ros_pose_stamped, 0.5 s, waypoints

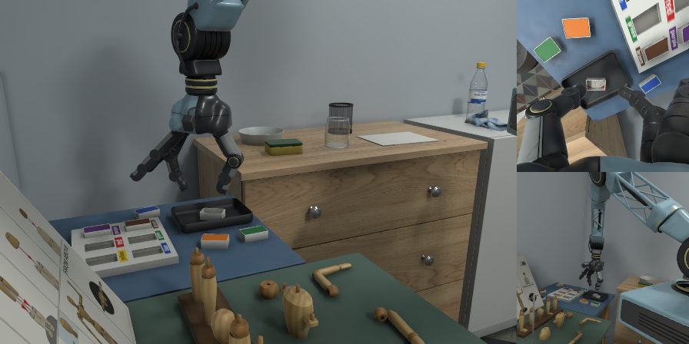R 728 -145 90, 5 -3 -100, 100 -9 5, 56, tips 0 -41 176, 30 125 157, 0 38 178, -30 125 157. Base. Camera 540 679 349, 9 -96 -28, -100 -9 -1
pose: {position: {x: 0.7280, y: -0.1447, z: 0.0895}, orientation: {x: 0.737, y: 0.676, z: 0.007, w: 0.027}}
gripper: {position: 0.0564}
thumb: {thumb_x: 0.0000, thumb_y: -0.0412, thumb_z: 0.1759}
index: {index_x: 0.0303, index_y: 0.1246, index_z: 0.1571}
middle: {middle_x: 0.0000, middle_y: 0.0384, middle_z: 0.1784}
ring: {ring_x: -0.0303, ring_y: 0.1246, ring_z: 0.1571}
base: {forward: 0.0000, left: 0.0000, turn_left: 0.000}

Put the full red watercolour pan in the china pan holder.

pose: {position: {x: 0.8993, y: -0.0629, z: 0.1033}, orientation: {x: 0.780, y: 0.569, z: 0.225, w: 0.132}}
thumb: {thumb_x: 0.0000, thumb_y: -0.0414, thumb_z: 0.1759}
index: {index_x: 0.0303, index_y: 0.1245, index_z: 0.1572}
middle: {middle_x: 0.0000, middle_y: 0.0382, middle_z: 0.1784}
ring: {ring_x: -0.0303, ring_y: 0.1245, ring_z: 0.1572}
base: {forward: 0.0002, left: 0.0000, turn_left: 0.000}
